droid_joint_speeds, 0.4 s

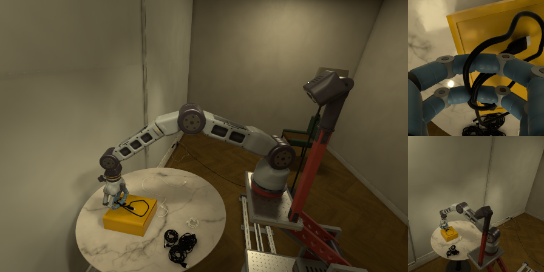R joints -13 66 62 1 53 115, 934 170 141, -1 1 -100, -20 -98 -1, 0, tips 18 -5 131, 18 5 131, -18 5 128, -18 -14 128. Torso joints 504. Base. Camera 499 826 835, 8 -92 -39, -99 -13 9

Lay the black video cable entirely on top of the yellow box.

[-0.01, 0.18, -0.09, 0.00, -0.08, 0.01, 1.00, 0.000, 0.000, 0.000, 0.000, 0.000, 0.000, 0.000, 0.000, 0.000, 0.000, 0.000, 0.000, 0.000, 0.000, 0.000, 0.000]
